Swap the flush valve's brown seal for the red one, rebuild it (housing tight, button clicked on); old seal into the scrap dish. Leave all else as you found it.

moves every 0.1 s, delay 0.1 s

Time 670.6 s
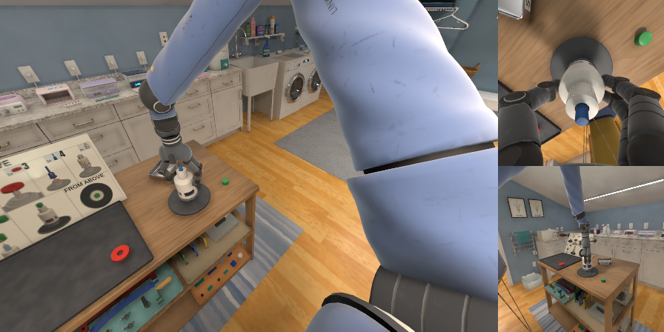C540 R435634385500600500599500512066t500455676i515543678m485543678e516473363

R500499499500452500500e491495492
R500499499500452500500e496499497
R500499499500451500500e498502501
R500499500500451500500e499502502
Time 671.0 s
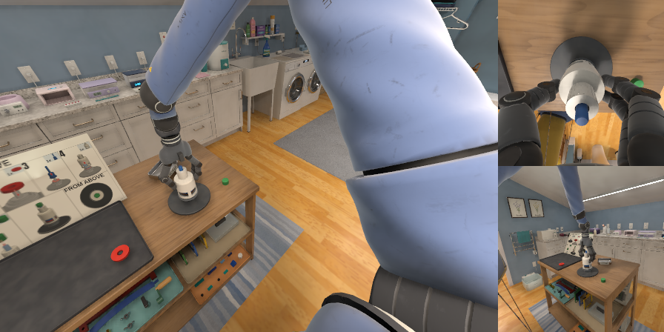C540 R435633385500600500566500575066t500456676i515543678m485543678e512469359

R500499500500454500500t500522495i500483497m500483497e502505505
R500499499501460500500t500505500i500496500m500496500e510512513
R500499499501473500500t500499500i500501500m500501500e519522523
R500500499500499500500t500498500i500502500m500502500e527534533
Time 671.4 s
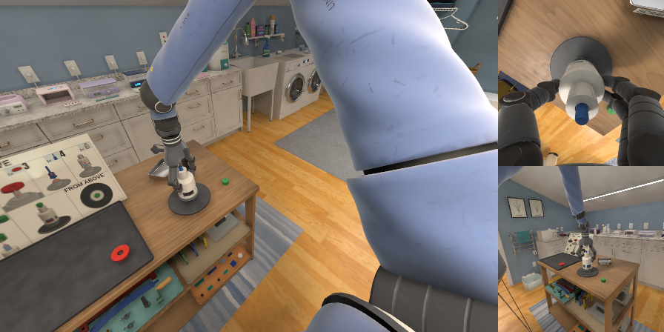C540 R435633385500600500509500600068t500454676i515544678m485544678e514471361

R499500499500524500500t500497500i500503500m500503500e531545539
R499500499500541500500t500496500i500505500m500505500e525541532
R499499499500549499500t500495500i500505500
R499498498500552499500
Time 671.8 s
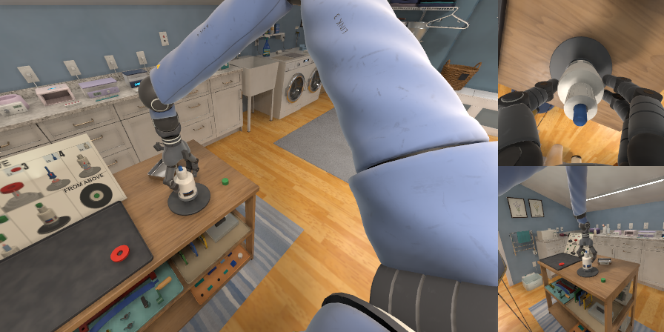C540 R435634385499600500545500589076t500450676i515548678m485548678e526485374

R499498498500551500500t500498500
R500499499501551500500
R500500499501551500500e505518510
R499499499500550500500t500501500
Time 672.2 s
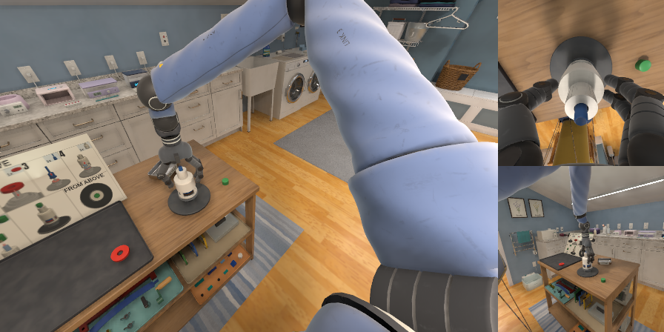C540 R435633385500600500595500533081t500447676i515551678m485550678e531493379

R499499499500550500500
R499499499500550500500e504517508
R500499499500550500500
R500499499500551500500
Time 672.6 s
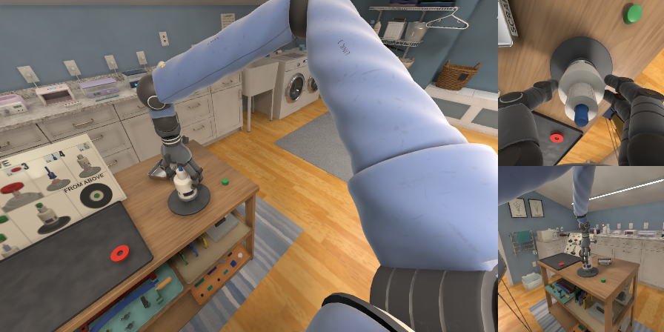C540 R434633385499600500591500460080t500448676i515551678m485550678e533500383

R500499499500551500500e503517507
R500499499500550499500
R499499498500549499500
R500500498501549500500e503516506
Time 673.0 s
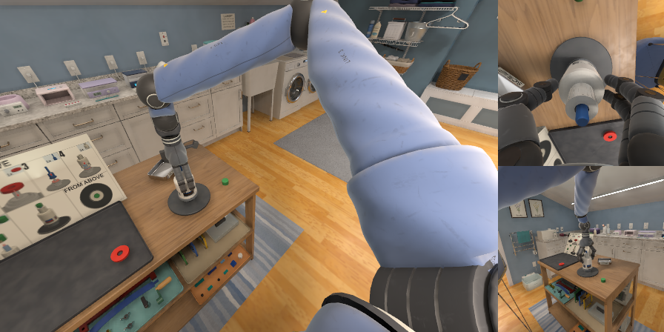C540 R435633385500600500539500408080t500448676i515551678m485550678e536507386

R500499499501548500500
R500499498500548500500
R499499498500545500500t500508500i500493500m500492500e499504501
R500499499500539500500t500512500i500488500m500488500e496493497
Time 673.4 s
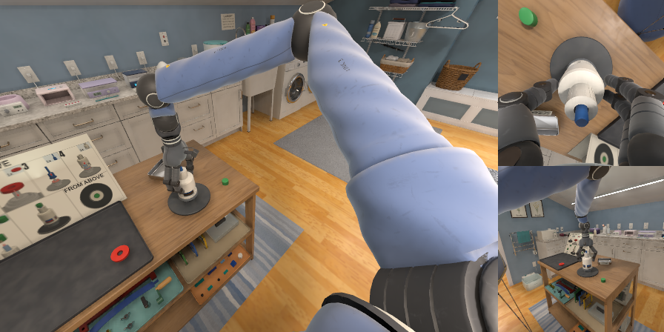C540 R435634385500600500469500405080t500448676i515551678m485550678e538513388

R499498498500522500500t500511500i500488500
R500498498500495500500t500506499i500497499m500496499
R500498499500472500500t500519496i500489498m500488498e499500500
R500498499500459500500t500530492i500480496m500479496
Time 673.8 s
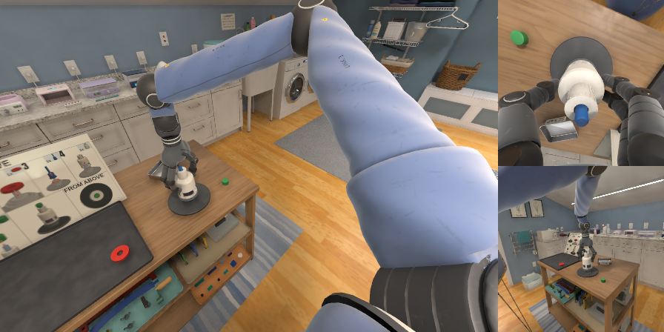C540 R435633385500600500454500411068t500454677i515544678m485544678e537510387

R499498498500453500500t500532491i500478495m500476495
R499498498500450500500t500533491i500475495m500473494
R499497498500449500500t500533491e494486494
R499497498500449500500
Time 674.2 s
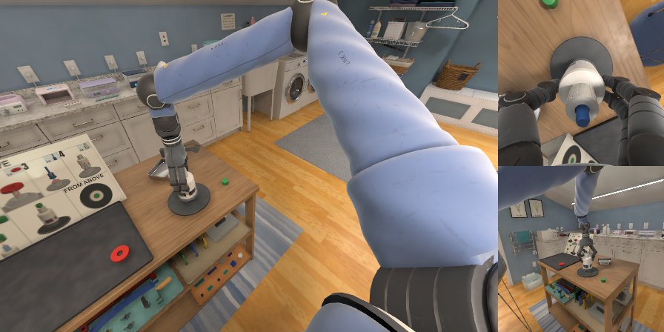C540 R435634385500600500522500403066t500455676i515543678m485543678e536508386

R500497498500449500500
R500497498500450500500e494486493
R500497498500450500500
R500497498500449500500
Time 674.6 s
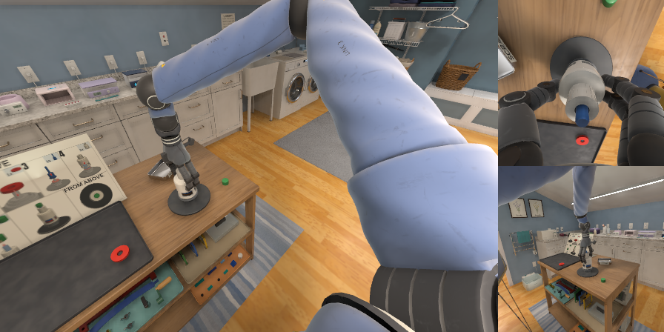C540 R435633385500600500583500444066t500455676i515543678m485543678e534501383

R500497498500449500500e492485492
R500497498500450500500
R500497498500450500500
R500497498500449500500e491484490
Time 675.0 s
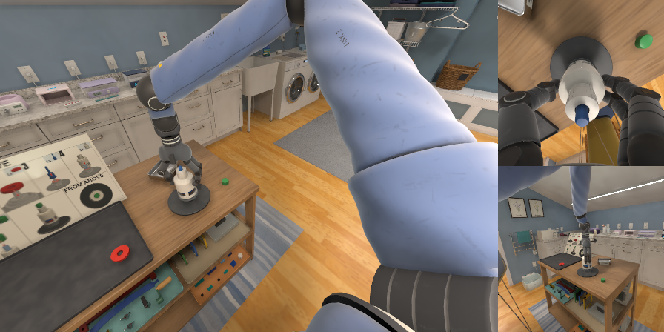C540 R435633385500600500599500516066t500455676i515543678m485543678e531494379

R500497499500449500500
R500497499500450500500
R501497499500450500500
R501497499500450500500t500530492i500478495m500476495e489484488
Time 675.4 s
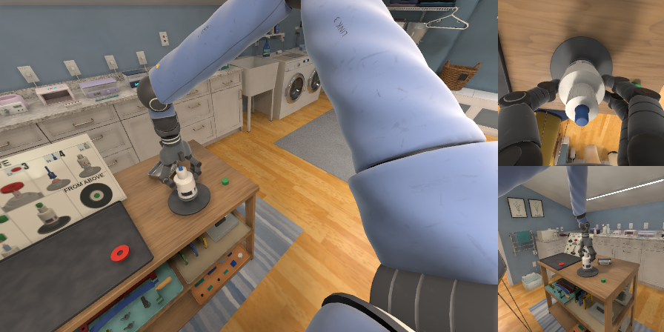C540 R435633385500600500561500579066t500455676i515543678m485543678e527487375

R500497499501455500500t500514498i500490499m500489499e496495496
R500497499501462500500t500499500i500501500m500501500e501504503
R500497500500476500500t500498500i500502500m500502500
R500498499500490500500t500497500i500503500m500503500
